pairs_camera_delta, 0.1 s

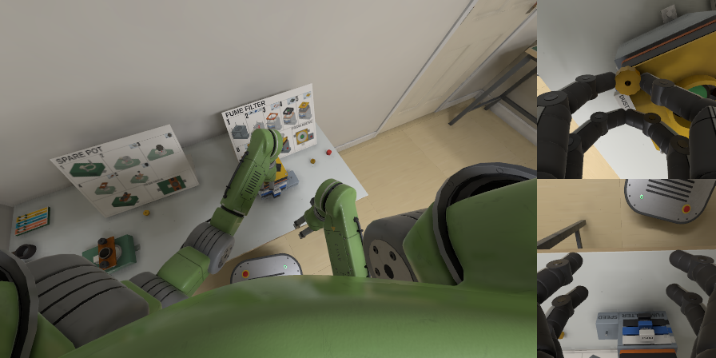R 154 157 687, 0 44 90, -91 37 -19, 79, tips 18 -48 147, 18 47 146, -18 48 147, -18 -48 147. L -7 14 782, 0 45 89, 2 -89 45, 17, tips 18 17 146, 18 -16 146, -18 -5 141, -18 4 141. Base. Camera 863, 0 -45 -89

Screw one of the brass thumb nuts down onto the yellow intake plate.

R: position x=+0 y=+0 z=+0 rotation rx=+0.1 ry=+0.0 rz=+0.0 grip=+1 thumb thumb_x=+0 thumb_y=+0 thumb_z=+0 index index_x=+0 index_y=+0 index_z=+0 middle middle_x=+0 middle_y=+0 middle_z=+0 ring ring_x=+0 ring_y=+0 ring_z=+0 | L: position x=-1 y=+4 z=-2 rotation rx=-0.1 ry=+7.4 rz=+14.8 grip=-15 thumb thumb_x=+0 thumb_y=-37 thumb_z=-23 index index_x=+0 index_y=+50 index_z=-39 middle middle_x=+0 middle_y=+35 middle_z=-28 ring ring_x=+0 ring_y=-36 ring_z=-28 | base forward=+0 left=+0 turn_left=+0.0
